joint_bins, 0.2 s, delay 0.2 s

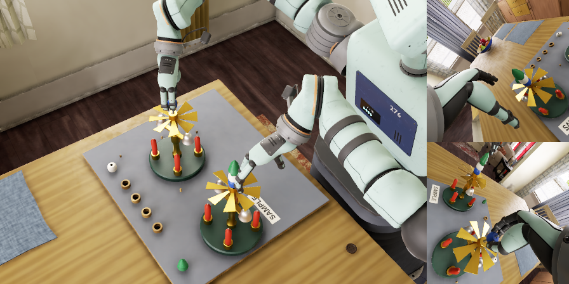R joints 105 98 -84 110 135 -61 -5, 512 -291 229, 2 0 -100, 64 77 1, 16, tips 13 24 104, 20 53 105, 6 51 105. L joints 118 48 -70 118 115 -117 134, 467 16 273, 0 0 -100, -100 0 0, 81, tips 13 10 103, 18 -89 104, 3 -90 105. Torso joints 160. Camera 827 469 1049, -32 -56 -76, -87 49 0

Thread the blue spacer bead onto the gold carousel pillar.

125 128 127 128 126 132 126 3 128 128 128 128 128 128 128 128 128 128 128 128 128 128 128 128 255 128 128 128 128 128 128 128 128 128 128
